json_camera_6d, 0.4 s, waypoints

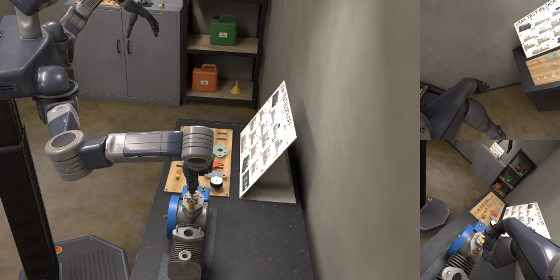R -48 118 1029, -3 83 56, -1 -56 83, 18, tips 15 29 125, 23 63 125, 6 63 125, -10 43 56, -22 42 51. L -280 -436 1616, -4 84 55, -95 14 -29, 96, tips 15 12 123, 21 -106 124, 4 -106 125, -13 -107 122, -28 -104 102. Base. Camera 887, 4 -84 -55
{"right": {"position": [-0.048, 0.118, 1.029], "rotation": [-0.999, -0.021, -0.025, -0.009, -0.560, 0.829], "gripper": 0.018, "thumb": [0.015, 0.029, 0.125], "index": [0.023, 0.063, 0.125], "middle": [0.006, 0.063, 0.125], "ring": [-0.010, 0.043, 0.056], "little": [-0.022, 0.042, 0.051]}, "left": {"position": [-0.280, -0.436, 1.616], "rotation": [0.321, 0.530, -0.785, -0.946, 0.140, -0.292], "gripper": 0.096, "thumb": [0.015, 0.012, 0.123], "index": [0.021, -0.106, 0.124], "middle": [0.004, -0.106, 0.125], "ring": [-0.013, -0.107, 0.122], "little": [-0.028, -0.104, 0.102]}, "base": [0.000, 0.000, 0.000]}

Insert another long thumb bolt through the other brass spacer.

{"right": {"position": [-0.048, 0.121, 1.031], "rotation": [-1.000, -0.016, -0.022, -0.009, -0.561, 0.828], "gripper": 0.004, "thumb": [0.015, 0.043, 0.121], "index": [0.022, 0.058, 0.124], "middle": [0.006, 0.054, 0.122], "ring": [-0.010, 0.043, 0.056], "little": [-0.021, 0.041, 0.051]}, "left": {"position": [-0.280, -0.436, 1.617], "rotation": [0.321, 0.529, -0.786, -0.946, 0.141, -0.292], "gripper": 0.096, "thumb": [0.015, 0.012, 0.123], "index": [0.021, -0.106, 0.124], "middle": [0.004, -0.106, 0.125], "ring": [-0.013, -0.107, 0.122], "little": [-0.028, -0.104, 0.102]}, "base": [0.000, 0.000, 0.000]}
